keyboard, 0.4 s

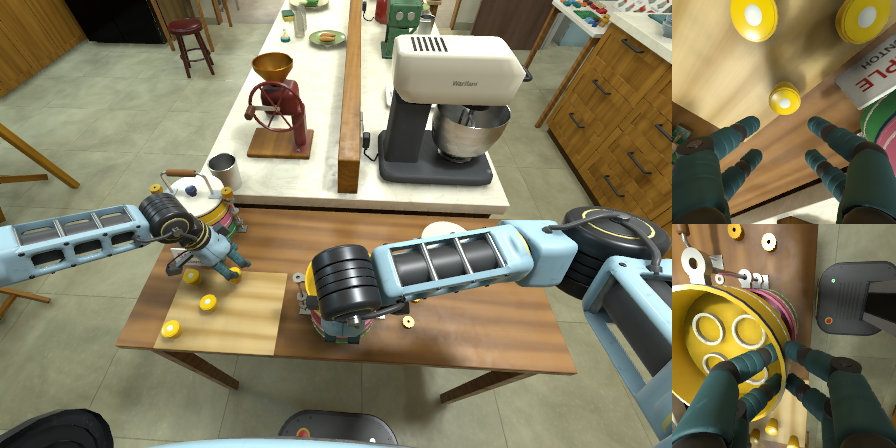R 13 505 176, 1 98 17, -6 17 -98, 0, tips 18 -6 129, 19 6 129, -19 6 130, -19 -6 130. L -242 596 344, 21 96 18, -67 0 74, 44, tips 19 30 131, 19 -30 131, -19 -30 131, -19 30 131. Base. Head 4 53. Camera 682, 0 80 60, 100 0 0

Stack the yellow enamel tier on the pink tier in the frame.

R> f7 w1 i1 q1 j1
